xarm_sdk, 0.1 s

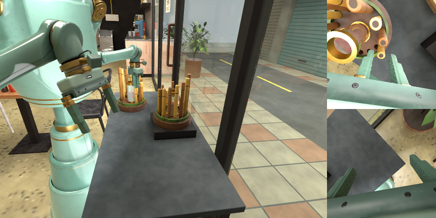R 416 -217 333, 40 0 -91, 0 -100 0, 110. L 134 441 183, 0 0 -100, 87 -49 0, 31. Base. Camera 721 -544 567, -33 84 -44, 93 38 3
right.set_servo_cartesian([416.4, -216.5, 332.8, -179.9, -23.9, -0.1])
right.set_gripper_position(850)
left.set_servo_cartesian([134.0, 441.4, 183.1, 180.0, -0.2, 60.7])
left.set_gripper_position(243)
base.move(0.0, 0.0, 0.0)

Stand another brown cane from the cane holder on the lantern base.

right.set_servo_cartesian([416.5, -216.3, 332.7, -179.9, -23.9, -0.1])
left.set_servo_cartesian([146.1, 466.3, 210.8, 180.0, -0.2, 60.2])
base.move(-0.2, -0.1, 0.0)
